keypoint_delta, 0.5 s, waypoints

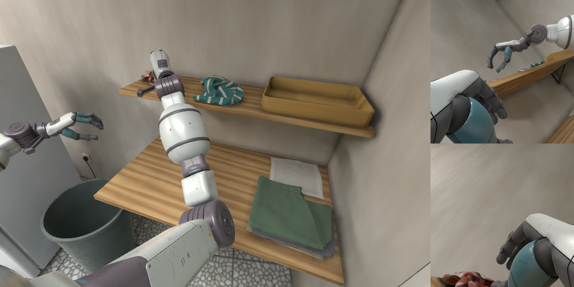R -234 242 890, -25 47 85, -13 -88 46, 30, tips 22 33 153, 30 83 154, 6 83 155. L -513 477 762, 73 58 36, -52 82 -25, 37, tips 21 -29 153, 30 -87 155, 6 -87 155. Base. Camera 1504, 1 57 82, 100 -2 0

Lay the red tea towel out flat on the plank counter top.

R512489528480509483471520481t500503500i500498499m500498500 L500500500t500500500i500500500m500501500 B500500500
